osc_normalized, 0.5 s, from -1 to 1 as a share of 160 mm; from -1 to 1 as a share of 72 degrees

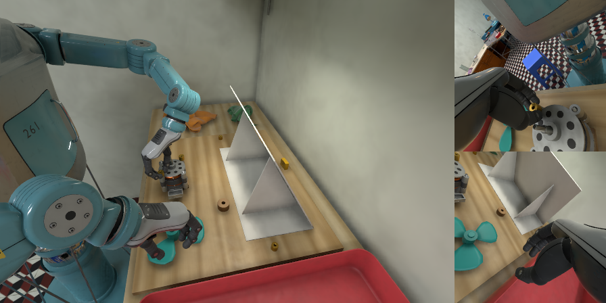R 429 -308 167, 0 0 -100, 92 39 0, 32, tips 15 23 124, 24 70 125, 6 70 126. L 389 -32 113, 0 0 -100, 78 62 0, 9, tips 15 -34 123, 24 -58 125, 6 -57 125. Base. Camera 482 -544 547, 16 79 -60, 98 -20 1

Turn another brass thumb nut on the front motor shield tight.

[0.000, 0.000, 0.000, 0.000, 0.000, 0.000, 0.34, 0.000, 0.000, 0.000, 0.000, 0.000, 0.000, 0.000, 0.000, 0.000, -0.002, 0.000, 0.001, -0.003, 0.000, -0.130, 1.00, 0.002, 0.026, 0.011, 0.004, -0.016, 0.000, 0.000, 0.000, 0.000, 0.000, 0.000, 0.000]
